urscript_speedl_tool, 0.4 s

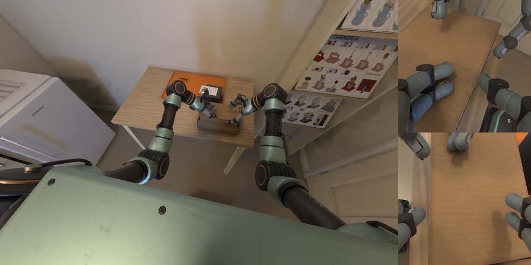R 166 554 463, -57 79 24, 24 -12 96, 88, tips 0 -53 146, 12 52 147, -12 53 147. L 78 543 459, 76 65 1, 17 -18 -97, 26, tips 0 22 146, 12 -21 147, -12 -21 147. Base. Head 12 58. Camera 685, 0 85 53, 100 0 0

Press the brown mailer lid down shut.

speedl(in_tool([0.010, 0.013, -0.116, -0.02, 0.19, 0.03]), a=5) # right
rq_move(62) # right
set_thumb([0.000, -0.007, -0.001]) # right
set_index([0.000, 0.007, 0.000]) # right
set_middle([0.000, 0.005, -0.001]) # right
speedl(in_tool([-0.052, 0.000, 0.040, 0.00, 0.00, 0.00]), a=5) # left
rq_move(201) # left
set_thumb([0.000, 0.000, 0.000]) # left
set_index([0.000, 0.000, 0.000]) # left
set_middle([0.000, 0.000, 0.000]) # left
set_base([0.000, 0.000, 0.000])
set_head([0.00, 0.00])
